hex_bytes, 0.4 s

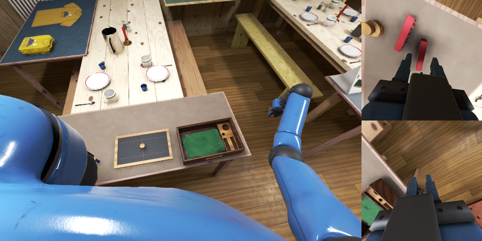R 506 705 464, 4 98 17, 98 0 -21, 22. L -711 778 264, -13 99 -5, -36 0 93, 46. Base. Camera 867, 0 86 51, 100 0 0

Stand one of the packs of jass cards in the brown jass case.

800800800800800800C507D97FC9528007FD81C818800800800
